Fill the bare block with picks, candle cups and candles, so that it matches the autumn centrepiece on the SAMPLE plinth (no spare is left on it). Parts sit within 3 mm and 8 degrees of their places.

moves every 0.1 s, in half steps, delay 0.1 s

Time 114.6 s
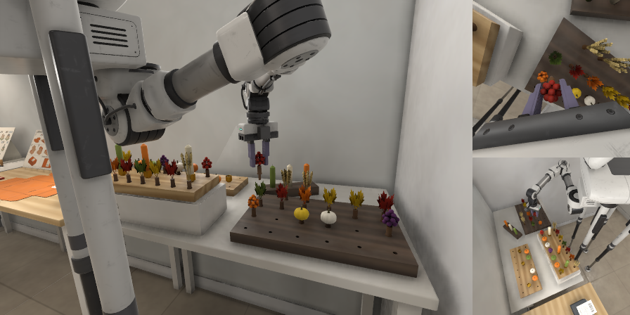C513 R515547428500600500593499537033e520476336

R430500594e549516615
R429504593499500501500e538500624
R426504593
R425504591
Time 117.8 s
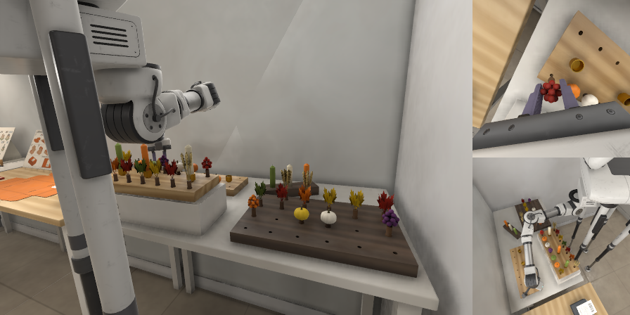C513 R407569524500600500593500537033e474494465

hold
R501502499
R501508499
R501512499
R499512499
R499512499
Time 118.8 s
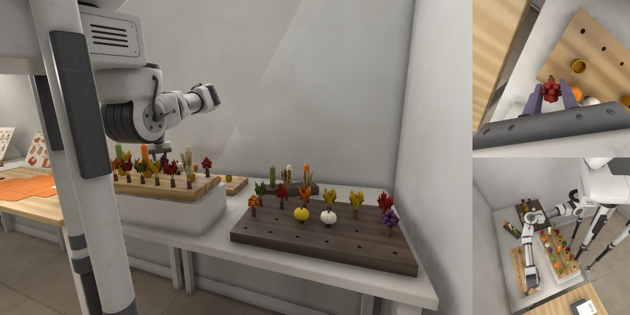C513 R408573523500600500593500537033e474496465

R500512500
R500514500
R500512500
R500512500
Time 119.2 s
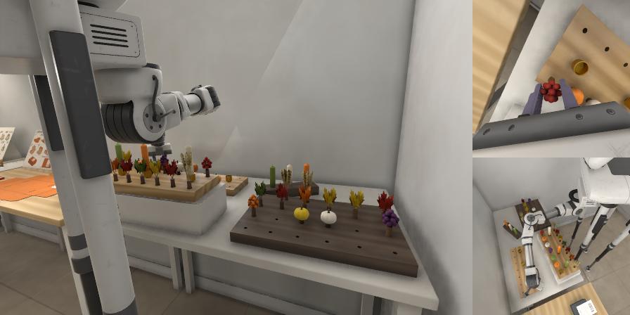C513 R408575523500600500593500537033e474497465

R500512500
R500512500
R500508500
hold
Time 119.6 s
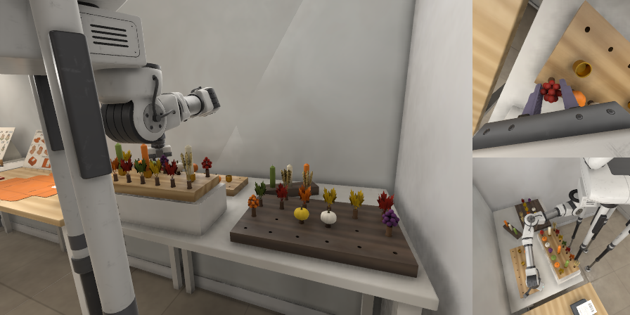C513 R408578523500600500593500537033e474498465

hold
R500502500500500500519
hold
hold
hold
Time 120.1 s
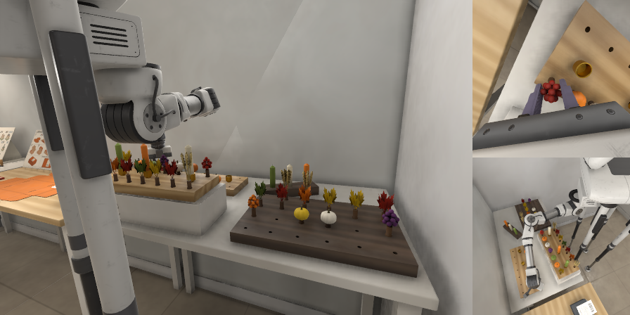C513 R408578523500600501593500537033e474498465

hold
hold
R500494500
R500480500
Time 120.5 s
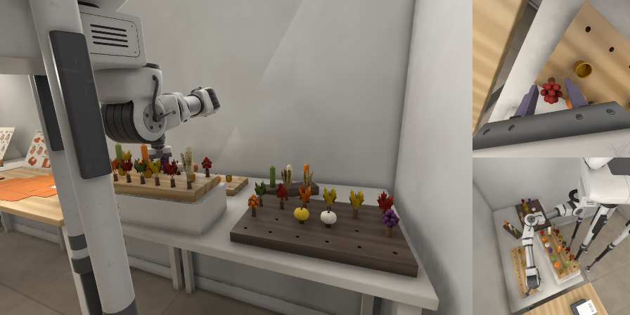C513 R408578523500600500593500537052e474499465

R503460500
R506434497
R517418489
R539410471
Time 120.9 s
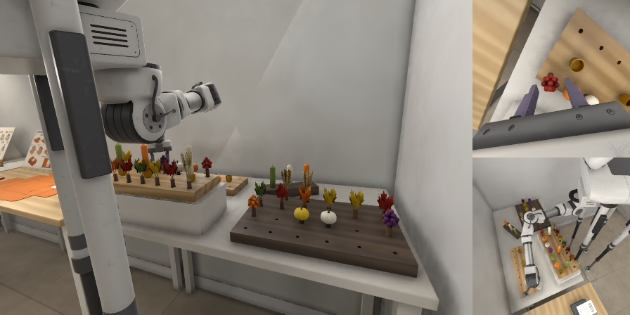C513 R408569523500600501593500537052e475495465

R565418454
R584436440
R595458431
R600476427
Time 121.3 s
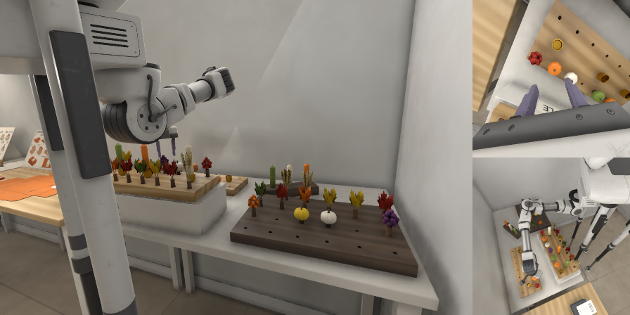C513 R419555515500600501593500537052e488484457

R601488425
R602494424
R602498424
R602498424
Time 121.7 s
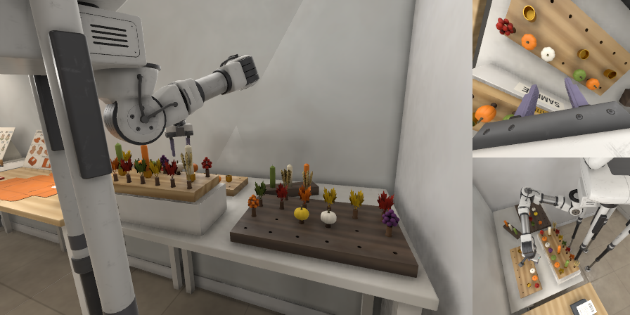C513 R442552498500600501593499537052e507478441

R601500425500500500500
R602500424
R602498424
R602498424
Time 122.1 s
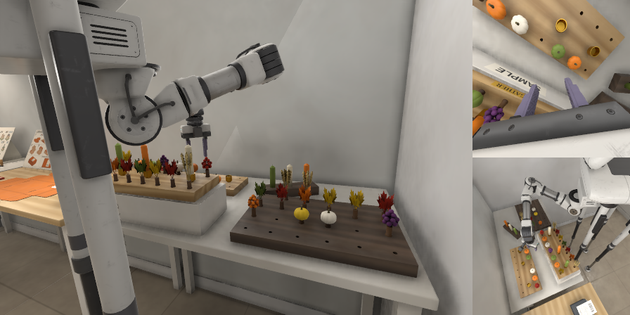C513 R463552482500600501593499537052e522476420

R601500425
R601500425
R601500425500500500500
R601500425
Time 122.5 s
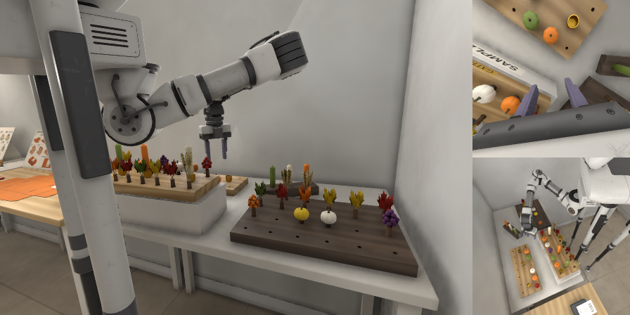C513 R483552467500600500593500537052e530475395

R601498425
R602498427
R601500425
R601500425
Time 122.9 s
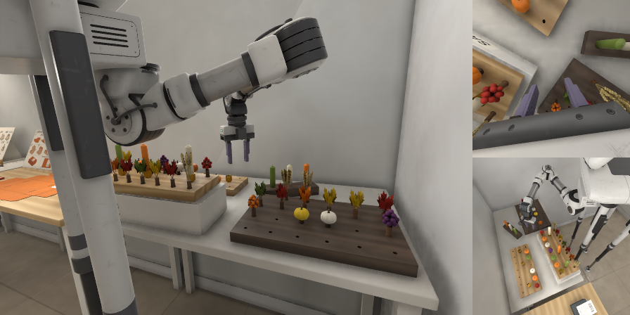C513 R504551452500600500593500537052e532477370

R602500424e479518398
R604500425e476520407
R602500424
R602500427
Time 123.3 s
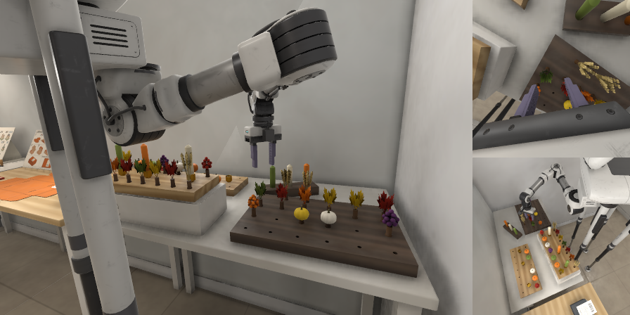C513 R525551437500600500593500537052e528480349

R601500425
R601500425
R602500424
R602500424
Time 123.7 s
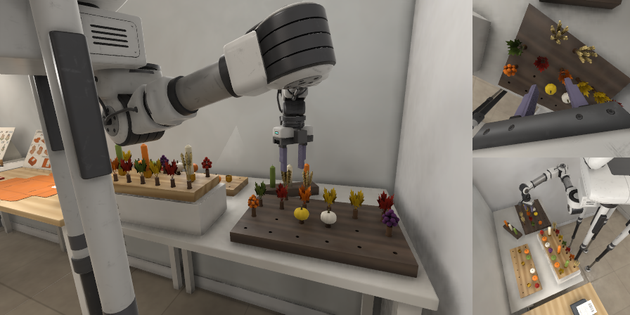C513 R545551422500600500593500537052e522483336

R601500425
R601500425
R601502425
R601504425
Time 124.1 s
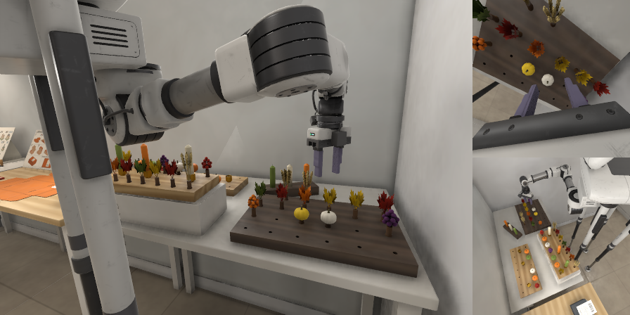C513 R566551406500600500593500537052e519486329

R601508425
R601512425
R594520430
R574530444
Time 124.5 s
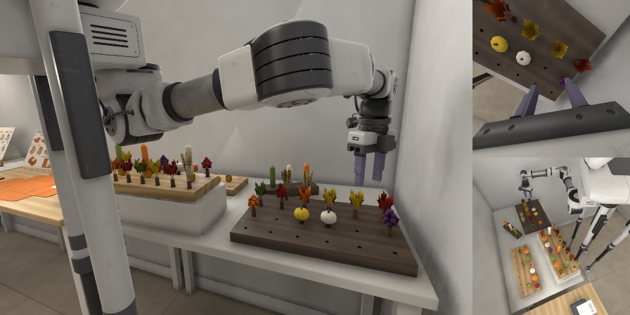C513 R586552391500600501593500537052e520490329

R551538463
R525538483
R508532497
R500520503
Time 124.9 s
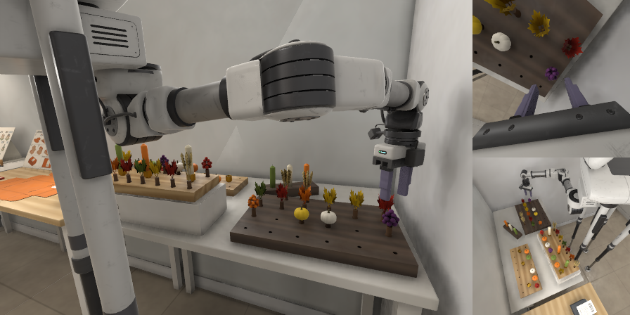C513 R595559384500600500593500537052e522495331

R500510503
R500504500
hold
hold
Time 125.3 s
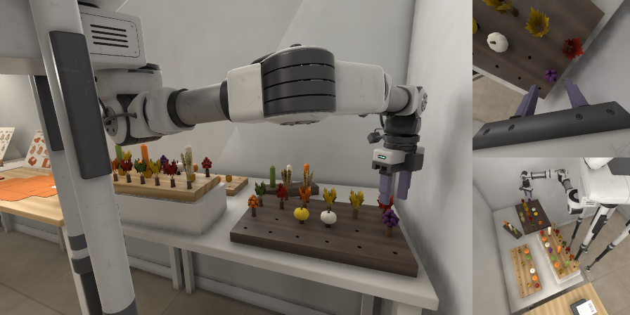C513 R595561384500600500593500537052e522496331

hold
R500514500
R500530500
R499548501
R500554503
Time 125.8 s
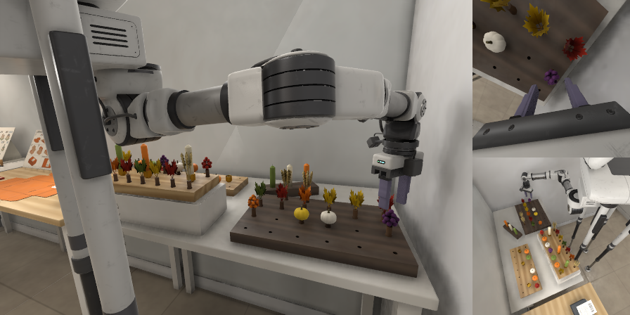C513 R595564384500600500593500537052e522497331

R499556501
R500550500
R499538499
R500526500
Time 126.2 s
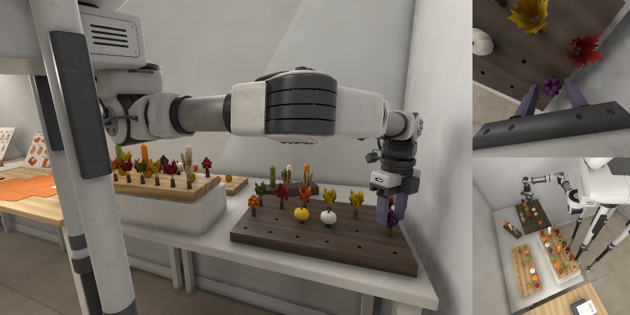C513 R595576384500600500593500537052e523503331

hold
hold
R500500500
hold
hold
R500500500500500500476
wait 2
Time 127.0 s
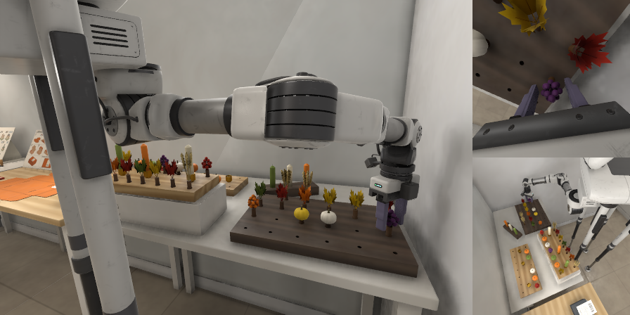C513 R595578384500600500593500537052e523504332

hold
hold
hold
R500498500
R500492500
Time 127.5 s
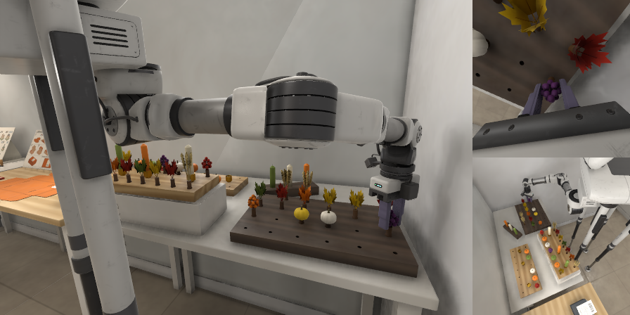C513 R595578384500600500593500537034e523504332

R500484500
R500480500
R500478500
R501476499
